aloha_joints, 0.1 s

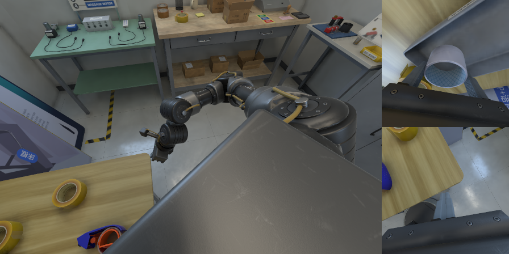R joints 54 38 -80 128 -66 -48 -66, 415 -123 149, 36 35 -86, 71 -71 0, 0. L joints 41 72 -73 96 -42 -26 116, 449 539 67, 32 9 -94, -27 96 0, 80. Torso joints 812. Base. Camera 102 -49 757, 42 -39 -82, -69 -73 0
[0.714, 1.252, -1.282, 1.672, -0.732, -0.461, 2.028, 0.73, 0.942, 0.658, -1.399, 2.233, -1.149, -0.836, -1.146, 0.00, 0.812, 0.000, 0.000, 0.000]

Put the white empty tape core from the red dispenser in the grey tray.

[0.684, 1.223, -1.290, 1.627, -0.680, -0.460, 1.995, 0.71, 0.941, 0.658, -1.399, 2.234, -1.149, -0.837, -1.146, 0.00, 0.812, 0.000, 0.000, 0.000]
